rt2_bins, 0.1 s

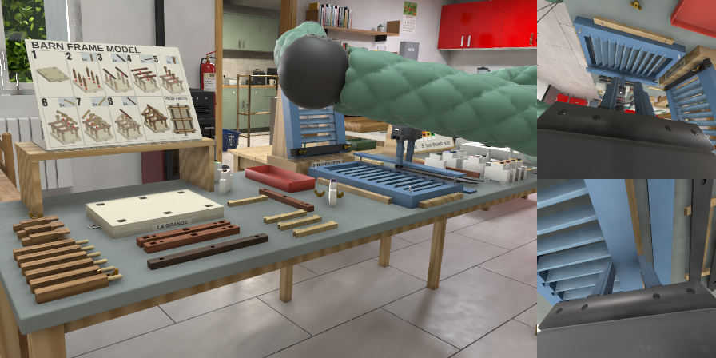R 780 -103 79, 1 0 -100, 2 -100 0, 41. L 761 243 280, 1 -59 -81, 100 1 0, 27. Base. Camera -177 1186 364, 78 -58 -23, -59 -81 3

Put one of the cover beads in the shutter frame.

0 128 128 125 128 128 128 182 128 128 128 128 128 128 192 128 128 128
